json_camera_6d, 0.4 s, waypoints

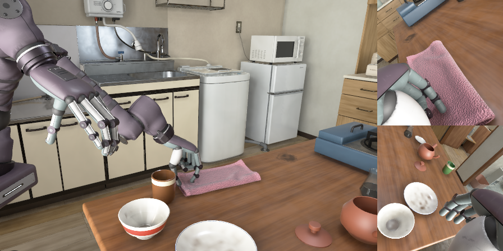R -208 32 544, -1 95 30, 97 8 -22, 114, tips 15 -24 137, 21 109 141, 4 109 141, -13 110 136, -28 111 118. L -8 168 864, 5 98 22, -91 13 -39, 14, tips 15 -20 140, 15 -63 140, 6 -35 80, -9 -32 70, -22 -32 63. Camera 442, 1 -95 -30
{"right": {"position": [-0.208, 0.032, 0.544], "rotation": [0.230, -0.294, 0.928, 0.973, 0.082, -0.215], "gripper": 0.114, "thumb": [0.015, -0.024, 0.137], "index": [0.021, 0.109, 0.141], "middle": [0.004, 0.109, 0.141], "ring": [-0.013, 0.110, 0.136], "little": [-0.028, 0.111, 0.118]}, "left": {"position": [-0.008, 0.168, 0.864], "rotation": [0.411, 0.178, -0.894, -0.911, 0.130, -0.392], "gripper": 0.014, "thumb": [0.015, -0.020, 0.140], "index": [0.015, -0.063, 0.140], "middle": [0.006, -0.035, 0.080], "ring": [-0.009, -0.032, 0.070], "little": [-0.022, -0.032, 0.063]}}

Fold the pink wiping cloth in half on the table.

{"right": {"position": [-0.208, 0.032, 0.544], "rotation": [0.229, -0.294, 0.928, 0.973, 0.081, -0.215], "gripper": 0.114, "thumb": [0.015, -0.024, 0.137], "index": [0.021, 0.109, 0.141], "middle": [0.004, 0.109, 0.141], "ring": [-0.013, 0.110, 0.136], "little": [-0.028, 0.111, 0.118]}, "left": {"position": [-0.005, 0.169, 0.865], "rotation": [0.411, 0.181, -0.893, -0.911, 0.130, -0.392], "gripper": 0.007, "thumb": [0.015, -0.025, 0.140], "index": [0.015, -0.059, 0.141], "middle": [0.006, -0.036, 0.079], "ring": [-0.009, -0.032, 0.071], "little": [-0.022, -0.032, 0.063]}}
